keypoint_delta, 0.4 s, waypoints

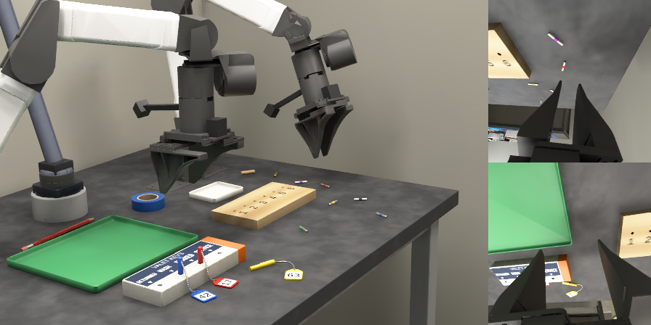R -122 396 1293, -1 100 -6, 55 5 84, 75. L 138 429 1577, 26 91 -33, 78 1 62, 22. Camera 495, -1 27 96, 100 3 0

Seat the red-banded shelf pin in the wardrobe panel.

L500516496509491487507493489
